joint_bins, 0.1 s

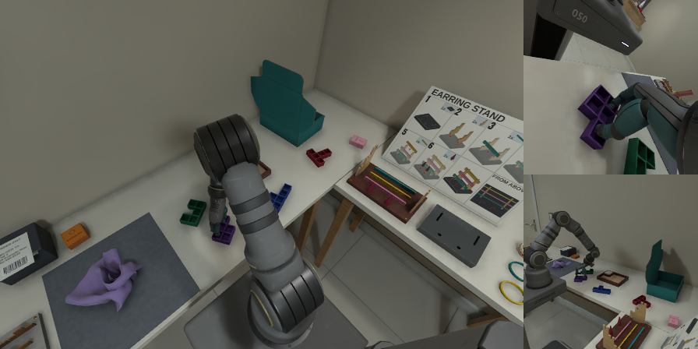R joints 7 37 -12 110 32 69 -163, 358 -28 822, 1 0 -100, -55 83 0, 20, tips 13 17 104, 13 62 105, 5 37 62. Torso joints 537. Base. Camera -1 108 1505, 49 -42 -76, -65 -76 0

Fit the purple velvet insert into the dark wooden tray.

128 128 128 128 128 128 128 43 128 129 128 128 127 128 128 128 128 128 128 128 128
